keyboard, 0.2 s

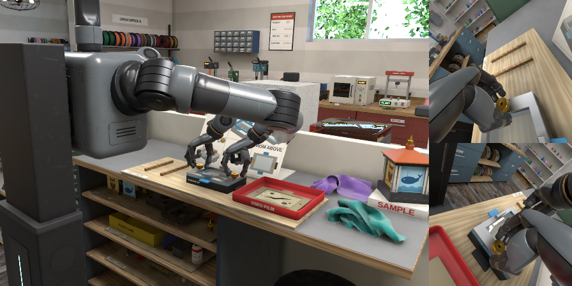R 85 404 1202, -1 100 0, -96 -1 27, 31, tips 17 24 123, 26 72 125, 6 71 124, -13 41 59. L -45 405 1293, -1 100 1, 95 1 -33, 32, tips 17 -23 124, 26 -72 125, 6 -71 125, -13 -42 58. Base. Camera 473, 1 24 97, 100 -2 0

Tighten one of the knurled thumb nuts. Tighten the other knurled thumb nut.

R> w1 q24 z7 thumb 0 -1 0 ring 0 -1 4 L> q24 z5 ring 0 1 3
